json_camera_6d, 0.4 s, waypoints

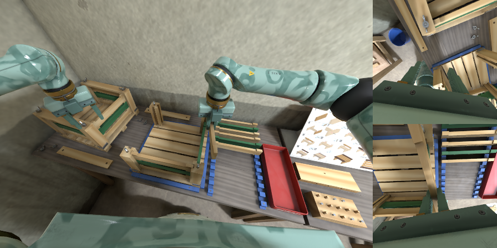R 95 8 484, 1 64 77, 100 2 -2, 12. L -362 -13 466, 0 64 77, 79 -47 39, 66. Base. Camera 1433, 0 -64 -77
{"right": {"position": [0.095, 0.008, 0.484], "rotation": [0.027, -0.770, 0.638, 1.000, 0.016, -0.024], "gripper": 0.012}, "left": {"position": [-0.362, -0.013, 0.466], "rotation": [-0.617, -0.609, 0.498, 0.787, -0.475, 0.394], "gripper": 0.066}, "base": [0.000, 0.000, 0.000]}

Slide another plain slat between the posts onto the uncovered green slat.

{"right": {"position": [0.073, 0.024, 0.505], "rotation": [0.224, -0.753, 0.619, 0.975, 0.172, -0.143], "gripper": 0.000}, "left": {"position": [-0.362, -0.013, 0.465], "rotation": [-0.617, -0.609, 0.498, 0.787, -0.475, 0.394], "gripper": 0.066}, "base": [0.000, 0.000, 0.000]}
